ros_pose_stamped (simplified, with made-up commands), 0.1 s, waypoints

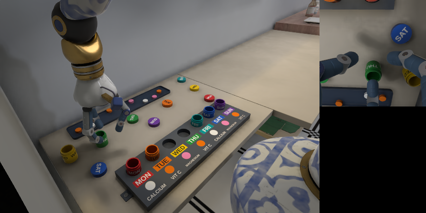R 506 200 83, 0 -1 -100, 50 86 -1, 45, tips 0 -31 146, 27 15 146, -27 15 147. Base. Camera 132 347 395, 62 -55 -56, -69 -72 -5
pose: {position: {x: 0.5060, y: 0.1996, z: 0.0835}, orientation: {x: -0.262, y: -0.965, z: 0.004, w: 0.001}}
gripper: {position: 0.0453}
thumb: {thumb_x: 0.0000, thumb_y: -0.0306, thumb_z: 0.1464}
index: {index_x: 0.0268, index_y: 0.0150, index_z: 0.1465}
middle: {middle_x: -0.0265, middle_y: 0.0153, middle_z: 0.1466}
base: {forward: 0.0000, left: 0.0000, turn_left: 0.000}

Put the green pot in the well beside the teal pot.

pose: {position: {x: 0.5555, y: 0.2023, z: 0.0655}, orientation: {x: -0.265, y: -0.964, z: 0.000, w: -0.003}}
gripper: {position: 0.0451}
thumb: {thumb_x: 0.0000, thumb_y: -0.0304, thumb_z: 0.1463}
index: {index_x: 0.0270, index_y: 0.0150, index_z: 0.1464}
middle: {middle_x: -0.0266, middle_y: 0.0155, middle_z: 0.1465}
base: {forward: -0.0004, left: -0.0007, turn_left: 0.001}
